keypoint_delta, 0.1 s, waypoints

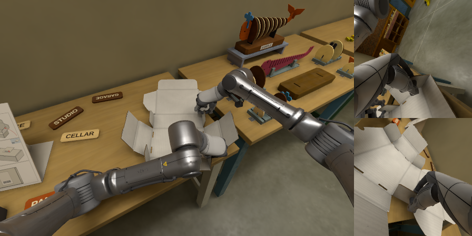R 124 578 569, 0 98 18, -100 -1 3, 0, tips 19 44 122, 20 58 124, 7 48 68, -11 46 61. L 125 576 343, -1 94 34, -100 1 -4, 0, tips 18 -43 122, 20 -56 123, 7 -49 68, -11 -46 60. Base. Head 0 47. Camera 635, 0 73 68, 100 0 0

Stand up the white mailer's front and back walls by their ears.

R500491465500498510500498510t503525485i506475481m500500500r500499500 L500496517500488526500488526t503474486i505523483m500500500r500501501 B500500500 E501500
